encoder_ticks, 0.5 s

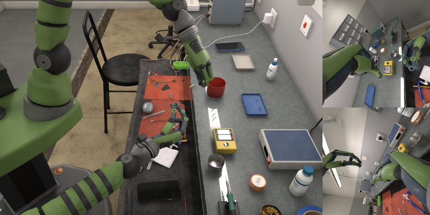R joints 5 114 74 83 -25 5 15, 445 441 244, -58 79 20, 77 61 -18, 0, tips 17 34 146, 16 55 144, 6 34 76. L joints 33 -4 -3 121 -150 -19 93, 476 536 321, 11 21 -97, -97 24 -5, 0, tips 16 -34 146, 16 -50 143, 7 -34 79. Torso joints 492. Camera 909 -84 895, -52 52 -68, 71 71 0
2107,3349,2894,2994,1769,2104,2218,0,17,34,146,16,55,144,6,34,76,2422,2001,2010,3429,345,1826,3103,0,16,-34,146,16,-50,143,7,-34,79,492

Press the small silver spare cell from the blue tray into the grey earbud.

2114,3391,2943,2956,1771,2155,2206,0,16,36,146,16,52,143,6,34,74,2599,1938,2281,3586,314,1991,3289,0,15,-36,146,15,-48,143,7,-34,75,492
